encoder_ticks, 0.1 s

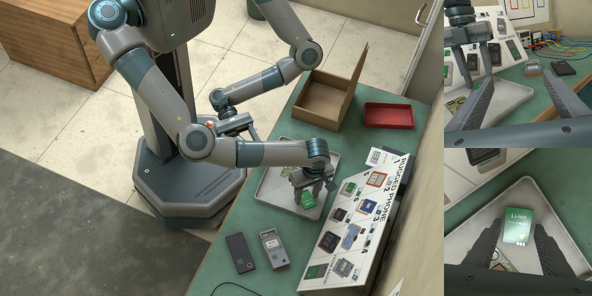R joints 64 7 -77 59 -117 85 -110, 699 -21 25, 0 0 -100, -34 -94 0, 54. L joints 47 13 -118 110 -50 -94 103, 496 -78 90, 94 -34 -6, -34 -94 0, 80. Torso joints 794. Camera 1106 -685 1428, -44 35 -83, 67 74 -4
2781,2126,1175,2719,718,3017,801,54,2579,2200,706,3300,1475,979,3222,80,794

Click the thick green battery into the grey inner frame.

2776,2124,1172,2712,716,3007,797,54,2579,2200,706,3300,1475,979,3222,80,794
